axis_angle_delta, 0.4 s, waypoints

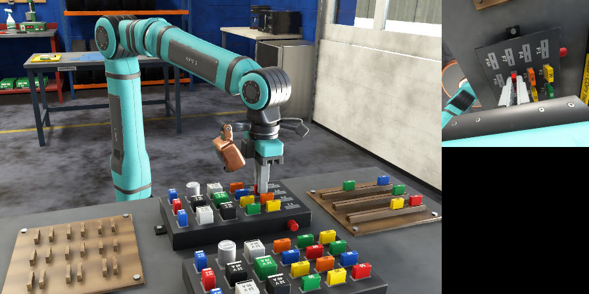R 515 278 57, 0 0 -100, 100 7 0, 8. Camera 1283 1 460, -91 22 -36, 23 97 0

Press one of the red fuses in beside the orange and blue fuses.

position: 0.0 0.0 -1.7; rotation: -0.78 -0.59 -0.22 0.2; gripper: 0.0
